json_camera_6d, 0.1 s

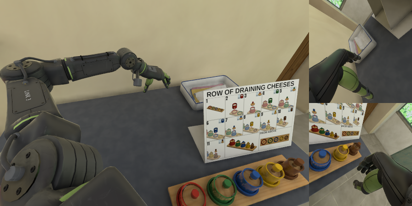R 400 261 340, -1 73 68, 71 -48 53, 28, tips 15 25 124, 21 68 125, 4 68 125, -12 69 122, -27 71 109. L 10 -73 691, 4 52 85, -97 23 -9, 96, tips 15 12 123, 21 -101 126, 4 -106 126, -12 -107 122, -28 -105 102. Base. Head 45 42. Camera 581, 0 -74 -67
{"right": {"position": [0.400, 0.261, 0.340], "rotation": [-0.709, -0.484, 0.513, 0.705, -0.476, 0.525], "gripper": 0.028, "thumb": [0.015, 0.025, 0.124], "index": [0.021, 0.068, 0.125], "middle": [0.004, 0.068, 0.125], "ring": [-0.012, 0.069, 0.122], "little": [-0.027, 0.071, 0.109]}, "left": {"position": [0.010, -0.073, 0.691], "rotation": [0.249, 0.820, -0.516, -0.968, 0.234, -0.094], "gripper": 0.096, "thumb": [0.015, 0.012, 0.123], "index": [0.021, -0.101, 0.126], "middle": [0.004, -0.106, 0.126], "ring": [-0.012, -0.107, 0.122], "little": [-0.028, -0.105, 0.102]}, "base": [0.000, 0.000, 0.000], "head": [0.784, 0.733]}

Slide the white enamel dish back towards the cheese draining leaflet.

{"right": {"position": [0.400, 0.261, 0.340], "rotation": [-0.709, -0.483, 0.514, 0.705, -0.478, 0.524], "gripper": 0.029, "thumb": [0.015, 0.025, 0.124], "index": [0.021, 0.068, 0.125], "middle": [0.004, 0.068, 0.125], "ring": [-0.012, 0.069, 0.122], "little": [-0.027, 0.071, 0.109]}, "left": {"position": [-0.015, -0.061, 0.675], "rotation": [0.247, 0.819, -0.518, -0.968, 0.231, -0.096], "gripper": 0.096, "thumb": [0.015, 0.012, 0.123], "index": [0.021, -0.105, 0.124], "middle": [0.004, -0.106, 0.126], "ring": [-0.012, -0.106, 0.122], "little": [-0.028, -0.105, 0.102]}, "base": [0.000, 0.000, 0.000], "head": [0.781, 0.733]}
